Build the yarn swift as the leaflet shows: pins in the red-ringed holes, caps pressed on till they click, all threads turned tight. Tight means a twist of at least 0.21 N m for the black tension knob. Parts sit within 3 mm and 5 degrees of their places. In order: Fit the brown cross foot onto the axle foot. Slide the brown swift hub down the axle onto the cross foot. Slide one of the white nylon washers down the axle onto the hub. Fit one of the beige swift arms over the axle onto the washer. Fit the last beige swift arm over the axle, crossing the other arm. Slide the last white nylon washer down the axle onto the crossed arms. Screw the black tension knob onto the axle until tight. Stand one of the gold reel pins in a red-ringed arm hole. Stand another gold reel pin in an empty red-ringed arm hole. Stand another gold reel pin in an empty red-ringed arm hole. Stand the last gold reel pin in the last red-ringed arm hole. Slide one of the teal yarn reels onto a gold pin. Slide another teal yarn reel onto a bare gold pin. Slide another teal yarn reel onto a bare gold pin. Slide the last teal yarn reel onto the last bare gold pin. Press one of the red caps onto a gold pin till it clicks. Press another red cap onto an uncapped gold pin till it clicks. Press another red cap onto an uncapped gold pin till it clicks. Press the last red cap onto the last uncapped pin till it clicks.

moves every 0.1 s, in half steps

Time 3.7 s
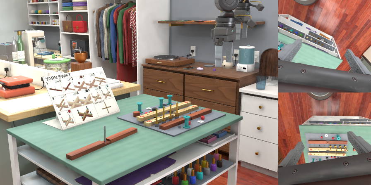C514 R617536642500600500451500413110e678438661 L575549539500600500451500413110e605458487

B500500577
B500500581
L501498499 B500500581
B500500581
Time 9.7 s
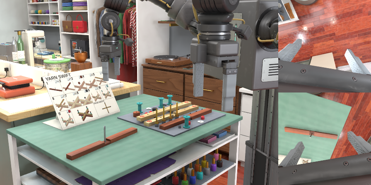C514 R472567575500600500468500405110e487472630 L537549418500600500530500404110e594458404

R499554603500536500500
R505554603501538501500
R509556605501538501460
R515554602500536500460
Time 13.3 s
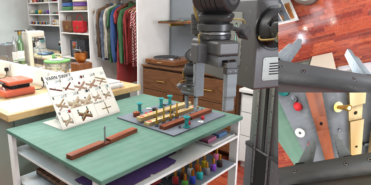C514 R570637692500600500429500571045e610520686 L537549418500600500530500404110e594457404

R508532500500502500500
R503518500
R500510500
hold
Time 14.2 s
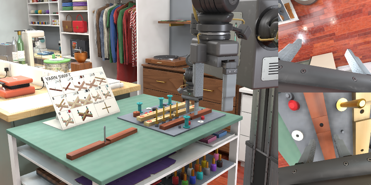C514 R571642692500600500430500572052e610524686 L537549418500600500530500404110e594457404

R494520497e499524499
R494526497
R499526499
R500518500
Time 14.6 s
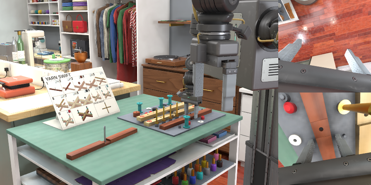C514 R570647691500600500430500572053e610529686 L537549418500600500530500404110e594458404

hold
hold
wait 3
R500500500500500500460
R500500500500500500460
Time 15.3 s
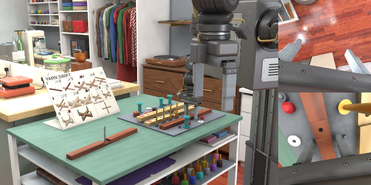C514 R570648692500600500430500572053e609530686 L537549418500600500530500404110e594458404

R500500500500500500460
R500500500500500500460
R500500500500500500464
hold
R500494500
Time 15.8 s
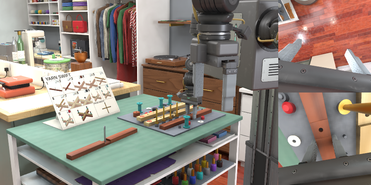C514 R570648692500600500430500572035e609530686 L537549418500600500530500404110e594458404

R500482500
R499458499
R496430496e506442503
R484412485e504436501
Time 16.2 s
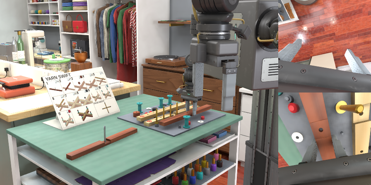C514 R570640691500600500430500572035e610523686 L537549418500600500530500404110e594458404

R465408470
R450420459
R442440454
R445460456
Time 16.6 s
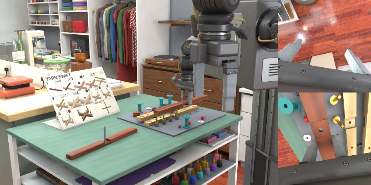C514 R561624684500600501431500572035e606512689 L537549418500600500530500404110e594458404

R452476463499502499500e458498517
R460484469500506500500e463504514
R463486469499510501500
R462488468499514501500
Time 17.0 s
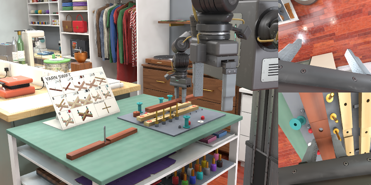C514 R552620677500600500433500575035e597511692 L537549418500600500530500404110e594458404

R457490463500518500500
R446490458500526500500
R435490449500532500500e412516520
R426492441499536501500
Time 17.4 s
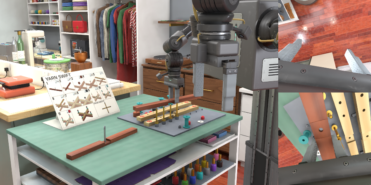C514 R542618669501600501448500585035e584513696 L537549418500600500530500404110e594458404

R425494439499538501500
R426498441499538501500
R426500441500538500500
R426500438500538500500
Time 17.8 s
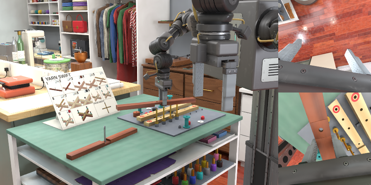C514 R527618657500600500472500596035e560516697 L537549418500600500530500404110e594458404

R423502438499538501500
R425504439499538501500
R425504439500540500500
R425504439500540500500
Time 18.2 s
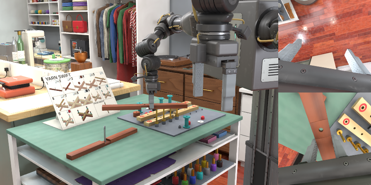C514 R512618645500600500500500600035e536520692 L537549418500600500530500404110e594458404

R423506438500538500500
R426506441500538500500e404508452
R426506441500538503500
R425506439500538503500
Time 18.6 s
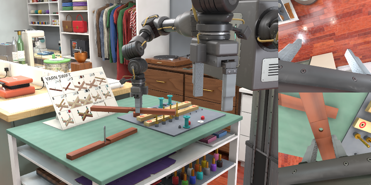C514 R498620634501600500524500597035e516522683 L537549418500600500530500404110e594458404

R428508439500538500500
R428508442500538500500
R433508445500536503500
R445508454500530503500
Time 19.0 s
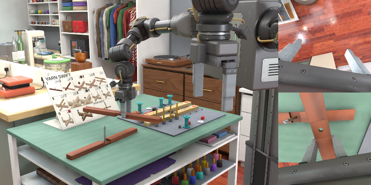C514 R482622621500600500552500585035e501524671 L537549418500600500530500404110e594458404

R453506462499522501500
R463506472500514500500
R470508476501510501500e473500470
R477508480501508501500
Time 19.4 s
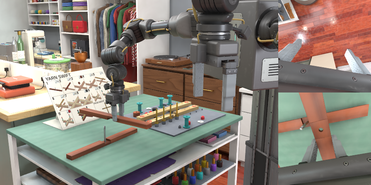C514 R474623615500600499562500579035e495525664 L537549418500600500530500404110e594458404

R480508483
R487508490500502500500
R493506496
hold
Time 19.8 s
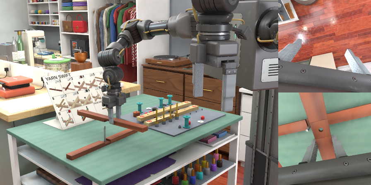C514 R471626612500600500564500577035e492526661 L537549418500600500530500404110e594458404

R500500500
hold
R500498500500502500500
R500498500
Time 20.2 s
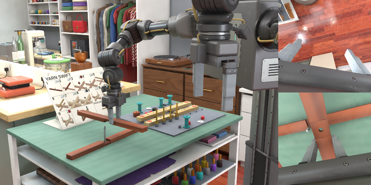C514 R470626612500600500565500576035e492526661 L537549418500600500530500404110e594458404

hold
R500500497
R494502489
R486504477
R477508466501500501500
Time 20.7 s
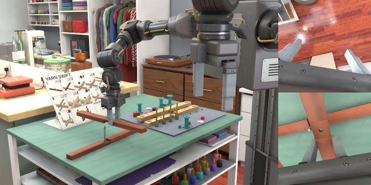C514 R469626610500600499565500576035e491527659 L537549418500600500530500404110e594458404

R472512461
R479516470
R490516484
R500514497
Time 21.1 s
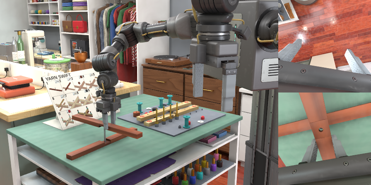C514 R465629604500600500565500576035e487529652 L537549418500600500530500404110e594458404

R501510501
hold
hold
hold
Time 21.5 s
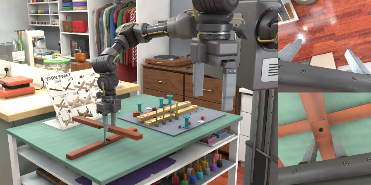C514 R465631605500600500565500576035e487530652 L537549418500600500530500404110e594458404

hold
hold
R501504501
R500510503
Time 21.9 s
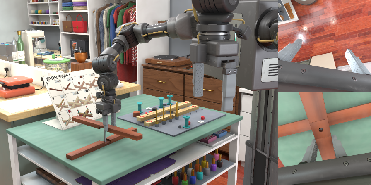C514 R465631604500600500565500576035e487530652 L537549418500600500530500404110e594458404

R500512500
R499510499
R500508500
R500506500
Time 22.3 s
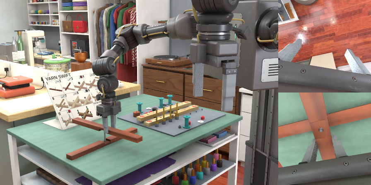C514 R465634604500600500565500576035e486532651 L537549418500600500530500404110e594458404

hold
R500500500
hold
hold
R500508500
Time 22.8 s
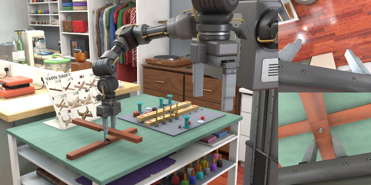C514 R465635605500600500565500576035e486532651 L537549418500600500530500404110e594458404

R501520501
R501536501
R500544500
R500540500
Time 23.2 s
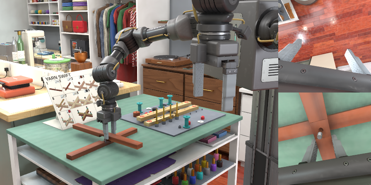C514 R465642605500600500565500576035e486536650 L537549418500600500530500404110e594458404

R500526500
R501514499
R501508499e496500493
R500504500
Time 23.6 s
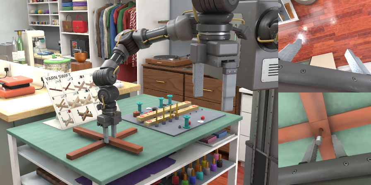C514 R465645604500600500565500576035e486538648 L537549418500600500530500404110e594458404

hold
hold
hold
R500504500
R500510500
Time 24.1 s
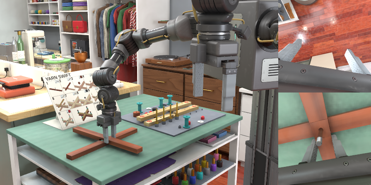C514 R465646605500600500565500576035e486538648 L537549418500600500530500404110e594458404

R501512499
R500508500
R501504501
hold
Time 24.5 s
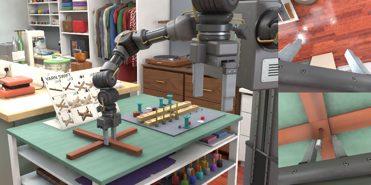C514 R465648604500600500565500576035e486540647 L537549418500600500530500404110e594458404

hold
hold
R500502500
R500506500
R501508499
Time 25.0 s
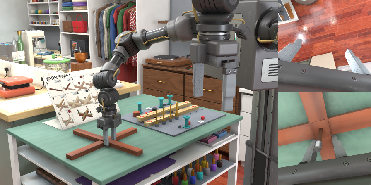C514 R465649605500600500565500576035e486540647 L537549418500600500530500404110e594458404

R501508499
R500504500
hold
hold
R500502500500500500516
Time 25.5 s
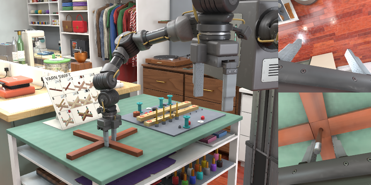C514 R465650605500600500565500576035e486541647 L537549418500600500530500404110e594458404

hold
hold
hold
hold
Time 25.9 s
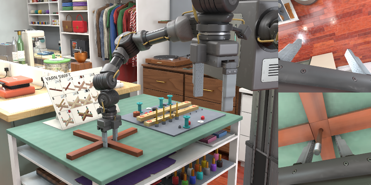C514 R465650605500600500565500576051e486541647 L537549418500600500530500404110e594458404

hold
R500492500
R500480500
R499456501
R501428504
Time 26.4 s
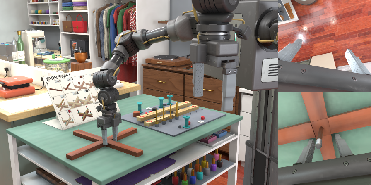C514 R465646604500600500565500576051e486538648 L537549418500600500530500404110e594458404

R504406513500500500506
R509392525
R516398547e527436555
R521414572
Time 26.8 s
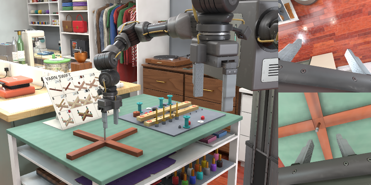C514 R466626609499600500564501576057e490527657 L537549418500600500530500404110e594458404

R529444593
R533476606500498497500
R534502613
R534518613
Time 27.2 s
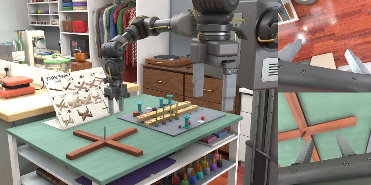C514 R472619627500600500564500577057e504522673 L537549418500600500530500404110e594458404

R534524613
R534526613
R534524610
R536526612
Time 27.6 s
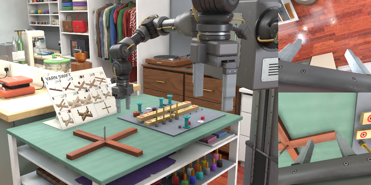C514 R479624650501600500564500577057e519522685 L537549418500600500530500404110e594458404

R533524612
R533524612
R533524612
R534526613501498501500
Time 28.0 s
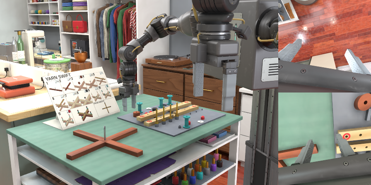C514 R485629672501600500564500577057e531521690 L537549418500600500530500404110e594458404

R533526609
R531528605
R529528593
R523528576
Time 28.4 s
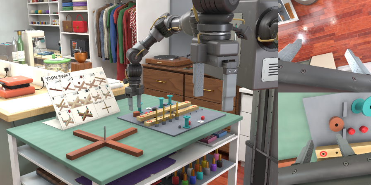C514 R493635696500600500563500578057e536520692 L537549418500600500530500404110e594458404

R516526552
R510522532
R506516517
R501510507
